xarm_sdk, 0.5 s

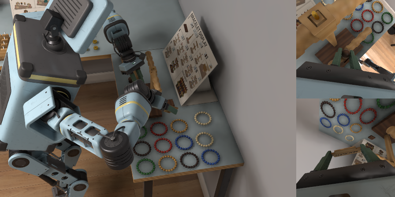R 492 -244 236, 63 7 -77, -51 79 -34, 89. L 454 18 147, 24 -44 -86, -88 -48 0, 24. Base. Camera 92 -1253 1481, 21 64 -74, 96 -29 1
right.set_servo_cartesian([492.3, -243.8, 236.1, -156.0, 32.2, -133.7])
right.set_gripper_position(686)
left.set_servo_cartesian([453.7, 18.1, 147.4, -179.9, -30.4, -61.5])
left.set_gripper_position(182)
base.move(0.0, 0.0, 0.0)

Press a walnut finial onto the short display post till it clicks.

right.set_servo_cartesian([492.7, -243.6, 235.4, -156.1, 32.2, -133.7])
right.set_gripper_position(619)
left.set_servo_cartesian([453.3, 19.0, 139.6, -179.9, -30.3, -61.5])
left.set_gripper_position(90)
base.move(-0.1, -0.1, 0.0)
